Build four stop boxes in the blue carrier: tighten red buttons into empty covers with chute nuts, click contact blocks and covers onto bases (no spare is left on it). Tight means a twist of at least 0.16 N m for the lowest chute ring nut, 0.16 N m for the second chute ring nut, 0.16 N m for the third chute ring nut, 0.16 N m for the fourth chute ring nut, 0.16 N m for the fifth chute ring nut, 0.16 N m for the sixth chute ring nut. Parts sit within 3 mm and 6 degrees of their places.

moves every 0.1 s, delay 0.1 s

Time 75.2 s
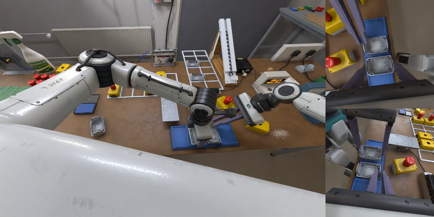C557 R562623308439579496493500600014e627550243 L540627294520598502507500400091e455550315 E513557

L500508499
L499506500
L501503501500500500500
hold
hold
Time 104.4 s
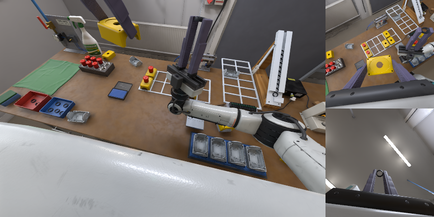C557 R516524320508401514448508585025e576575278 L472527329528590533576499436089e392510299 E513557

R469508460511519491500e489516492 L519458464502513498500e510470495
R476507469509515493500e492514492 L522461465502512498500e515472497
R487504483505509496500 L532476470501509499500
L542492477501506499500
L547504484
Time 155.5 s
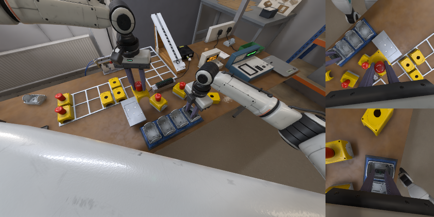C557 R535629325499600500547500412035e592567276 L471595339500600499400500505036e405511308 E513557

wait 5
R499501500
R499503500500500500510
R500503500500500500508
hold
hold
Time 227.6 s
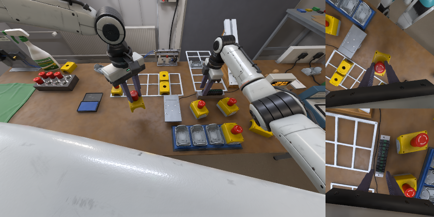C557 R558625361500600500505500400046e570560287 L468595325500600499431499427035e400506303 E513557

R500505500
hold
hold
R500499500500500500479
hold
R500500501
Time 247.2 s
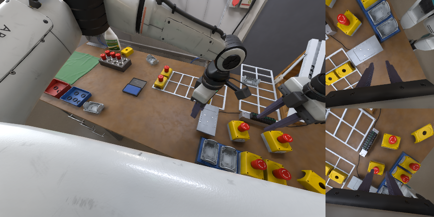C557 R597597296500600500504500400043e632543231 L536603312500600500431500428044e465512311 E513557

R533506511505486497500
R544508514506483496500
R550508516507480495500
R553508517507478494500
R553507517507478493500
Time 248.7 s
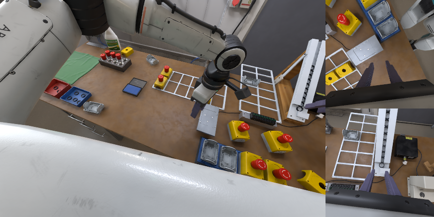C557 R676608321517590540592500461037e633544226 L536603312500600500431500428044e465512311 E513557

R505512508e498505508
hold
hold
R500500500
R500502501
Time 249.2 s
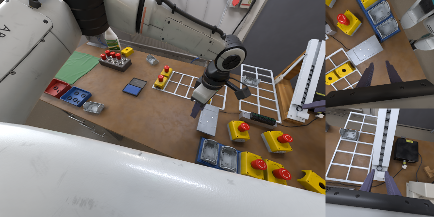C557 R677611323518590541592499462037e633545228 L536603312500600500431500428044e465512311 E513557

R501507506501500500500
R503513510502500501500
R504518511
R503519510
R503515508
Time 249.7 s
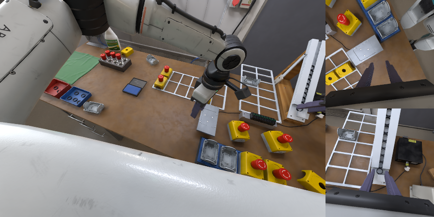C557 R679618328517589542592501462037e630549234 L536603312500600500431500428044e465512311 E513557

R502510505
R501505503
R500502501
hold
R501501500500500500478
hold
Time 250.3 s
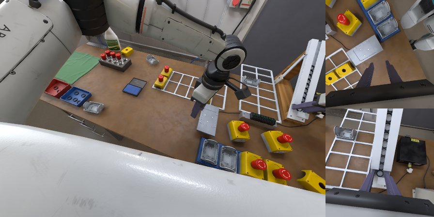C557 R679621329517589542592500462037e629550237 L536603312500600500430500428044e465512311 E513557

hold
hold
R500501500
hold
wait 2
R499494497
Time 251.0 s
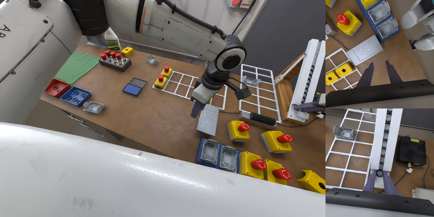C557 R679621329517589542592500462025e629550237 L536603312500600500431500428044e465512311 E513557

R497487494
R496484493
R497485494
R499492497
hold
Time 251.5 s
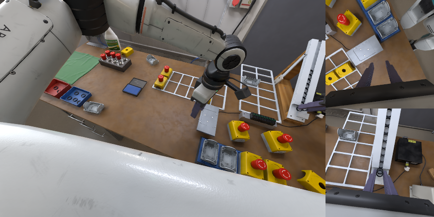C557 R678615326518589542592500461025e631547231 L536603312500600500431500428044e465512311 E513557

hold
R499500500 B500500496
B500500485
B500500469
R502500498 L501500499 B500500454
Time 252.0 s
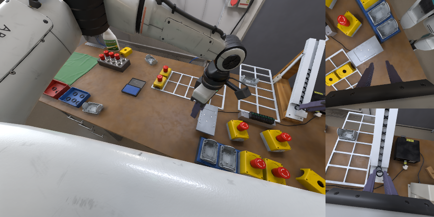C557 R678614326517589542592500461025e632547229 L536603312500600500431500428044e467512311 E513557

L502500499 B500500443
B500500436
R500500499 B500500433
B500500434
R500500500 B500500440
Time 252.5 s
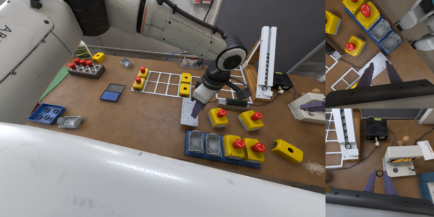C557 R678615325517589542592500462025e632547227 L537603312500600500430500428044e468512312 E513557

B500500449
B500500461
R499500501 B500500476
R499500502 L499500500 B500500491
L498500501
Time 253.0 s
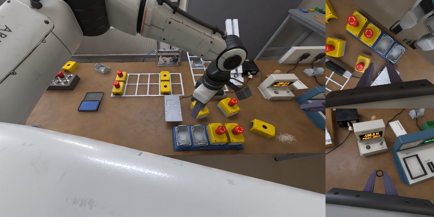C557 R678615326517589542592501462025e631547231 L536603312500600500431500428044e465512311 E512557

R499500501 L499500501
hold
R500500500
hold
hold
R500500500 L493503513501486500537
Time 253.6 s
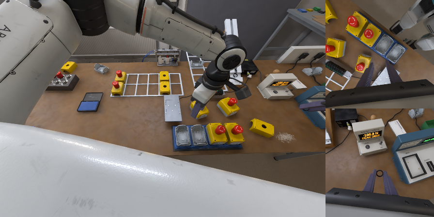C557 R678615326517589542592500462025e631547231 L536603312500600500431500428044e465512311 E513557

L485506526502471500500
L481507532503464499500e486495503
L481507532503462499500e487495502
L481507533503462498500e488497503
L480507534504462498500
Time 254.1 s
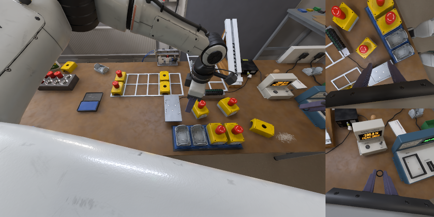C557 R678614326517589542592500462025e631547231 L528607327500600504482504402078e458510313 E513557

L480507534504462498500
L481507533503462497500
L481507533503462496500e491500502
L480507533503462496500e490504503
L481506533504462496500e486511505
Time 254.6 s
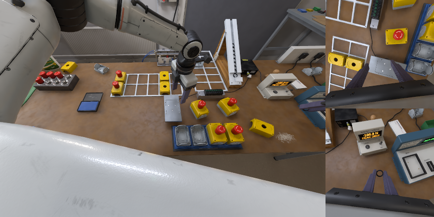C557 R678615326517589542592500462025e631547231 L516611346500599511554509416081e452512315 E513557

L480507533504462495500e486514506
L480507533503463495500e487514505
L480507533503463494500e491511504
L481508532504463494500e490512503
L482510530504466494500e492516504
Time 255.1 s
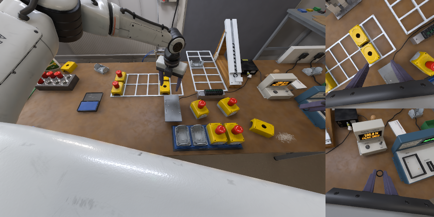C557 R678614326517589542592500462025e631547231 L505615364500599517597505474081e446519317 E513557

L488516522502477496500
L495520513501490498500
L499514505
L500504501501500500500
hold
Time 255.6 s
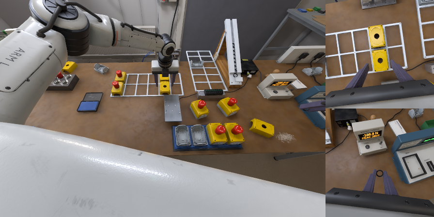C557 R678615326517589542592500462025e631547231 L501622372500598519600500503081e446526318 E513557

hold
R494494517503494494500 L501505504
R487487534506487488500 L502512507
R483484545507484484500 L502517506500501500500
R481481550508482482500 L501519505
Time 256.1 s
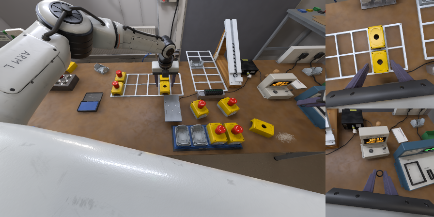C557 R674611336522584550596491474025e631548234 L501626374500598519600500503081e448530318 E513557

R479478551509482481500 L501516503
R477477549509482480500 L500511502501500500471
R475475548509482478500 L500505501
R474473546508483476500 L500501500500500500500
R472471543508484475500
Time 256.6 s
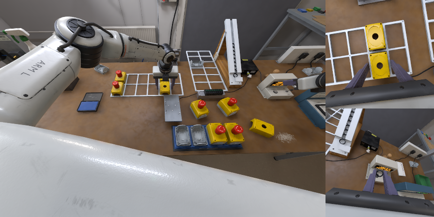C557 R661598363530564571589455503025e627551243 L501632375500598520600500502075e450534318 E513557

R470470541508485474500
R468468537508487473500
R467466534508488471500
R464464531507490469500e489507516
R462464527507492468500e488507517
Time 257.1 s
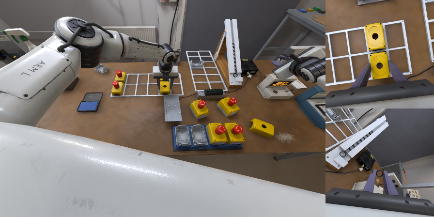C557 R643580384535535587551415513025e622554252 L501632375500598520600500502062e450534318 E513557

R460462522507493467500
R460462518507495467500
R458463513507497467500
R456463508507499466500
R455464503508502466500
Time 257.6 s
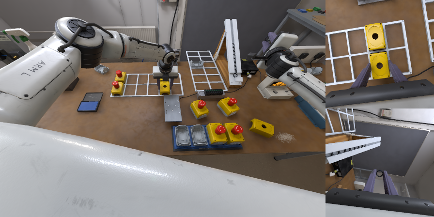C557 R620560394537500593490401504025e615559260 L501632375500598520600500502062e450534318 E513557

R454465499508504467500
R453466493507506467500e487500515
R453467489507507467500
R452469485508509468500
R452472481508511469500
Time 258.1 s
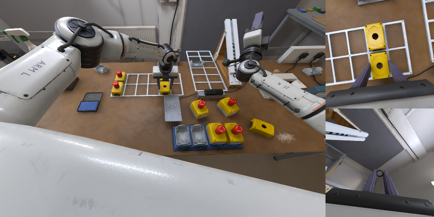C557 R594541391535463586432427497025e607560268 L501632375499598520600500502062e450534318 E513557

R452475477508513471500
R453477473508515472500
R453480470509516474500e483501513
R454482468509516475500
R455484465509518476500
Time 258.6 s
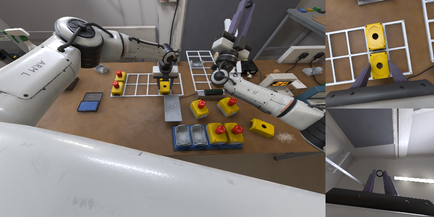C557 R567528376528434570405472512025e598561275 L501631375500598520600500502062e450534318 E513557

R456487463509519478500
R457491462510519480500
R458492460510519481500e482502509
R459495458510520483500e483501508
R460496457511521484500e482505506
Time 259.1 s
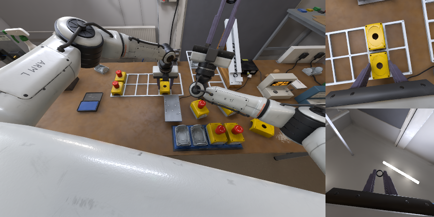C557 R543522354519414547411505545025e588563279 L501632375500598520600500502062e450534318 E513557

R461499457511521485500e481514502
R462502456511521487500e482521497
R463504454511521488500e482522495
R463505454511522489500e482523492
R464507454512522490500e483519493
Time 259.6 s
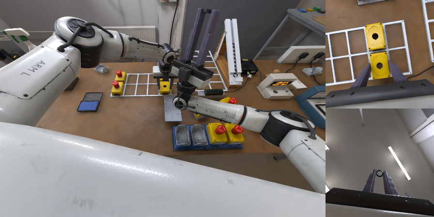C557 R522522329510403522439511578025e578574278 L501632375500598520600500502062e450534318 E513557

R465508455512521490500e486512497
R469507461510518492500e489506499
R476506470508514494500
R487503484505508496500
R496501496
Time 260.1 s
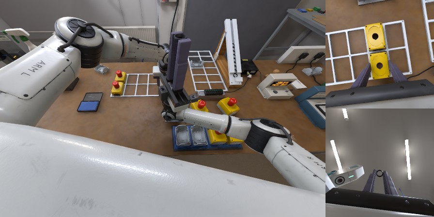C557 R506526308500400502469502595025e573578276 L501632375500598520600500502062e450534318 E513557

hold
hold
L500489500
L500478501
L500473501
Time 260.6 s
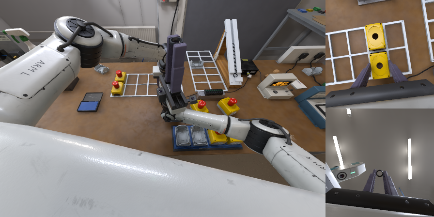C557 R505526307500400501470501595025e573578276 L502628375500598520600500502062e449531318 E513557

L499474500e498482500
L499473500500501500500
L499469500500503500500
L497459500499506500500
L495451498499508501500
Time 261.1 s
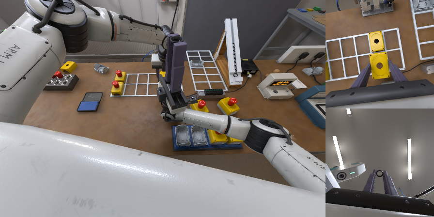C557 R505526307500400501470501595025e573578277 L501612376500598520600500499062e444520318 E513557

L494447495499509501500e486469494
L493447491499509500500
L492448486499509500500
L492449482499509500500
L491450478499508500500e480473488
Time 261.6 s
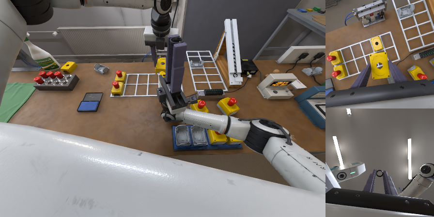C557 R505526307499400501470501595025e573578276 L497583371504598519598500481062e433505313 E513557

L490452475499508501500e481473486
L490453473499508501500e481476485
L490453472499508500500e481479485
L490454471499508500500e481481484
L490455470499508500500e483482484
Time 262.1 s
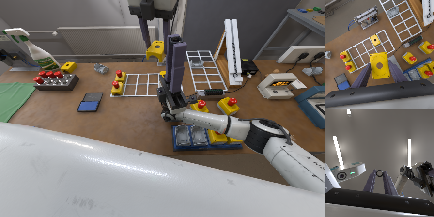C557 R505526307499400501470501595025e573578276 L492555356507598518594500466062e422491305 E513557

L490456469499507500500e484483484
L489458467500507500500e485484483
L489460464500507500500e485485482
L489461462499506500500
L488462461499506501500
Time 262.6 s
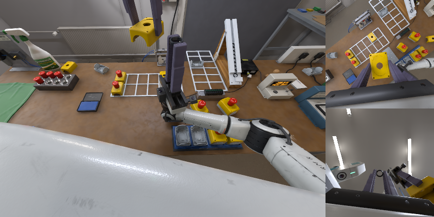C557 R505526307499400501470501595025e573578276 L486532337510598518588500453062e412483295 E513557

L488464460499506501500
L490465459499506500500e490488481
L494467460499505500500e494487482
L512479464499504500500e507487489
L531493471499503500500e521486496
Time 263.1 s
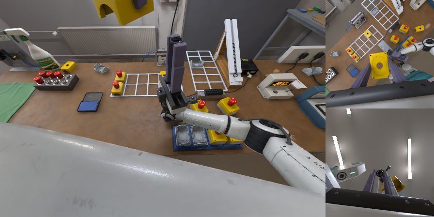C557 R506526307499400501470501595025e573578277 L482513315512598517582500443062e409476286 E513557

L542505481e530488501
L543510488e532491504
R500500500 L538511492e529494504
L531509493e523495503
L517505496
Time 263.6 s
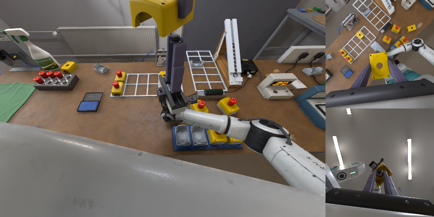C557 R506526307500400501470501595025e573578276 L503516307511598515581500442062e425471287 E513557

L505502499
hold
hold
L500509503
L500518505
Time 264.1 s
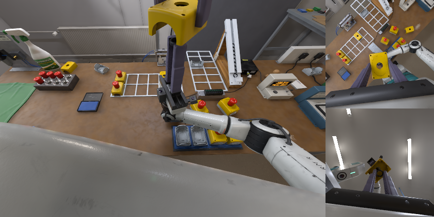C557 R506526307500400501470501595025e573578276 L506517306512598515581499442062e426472288 E513557

L499520504
L499518501
L500518500
L500517500500500500514
L500510500
